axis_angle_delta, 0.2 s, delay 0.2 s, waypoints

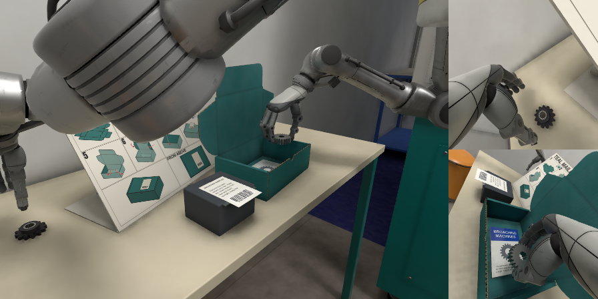R 396 -189 110, 1 0 -100, 73 69 1, 48, tips 13 19 134, 25 82 135, 6 83 135, -11 76 132. L 784 337 98, 2 0 -100, -98 20 -2, 91, tips 10 3 134, 25 -105 136, 7 -105 135, -11 -106 132. Base. Camera 187 588 372, 43 -83 -36, -89 -45 -1

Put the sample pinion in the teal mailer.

right position: 0.3 1.2 -0.1; rotation: 0.87 -0.37 0.31 0.4; gripper: 3.3; thumb: 0.3 3.6 -1.0; index: -0.2 -2.2 -0.6; middle: -0.1 -1.3 -0.4; ring: 0.0 0.0 0.0
left position: 0.0 -0.1 0.0; rotation: 0.05 0.92 0.40 0.3; gripper: 9.1; thumb: 0.0 0.0 0.0; index: 0.0 0.0 0.0; middle: 0.0 0.0 0.0; ring: 0.0 0.0 0.0
base: 0.0 0.0 0.0
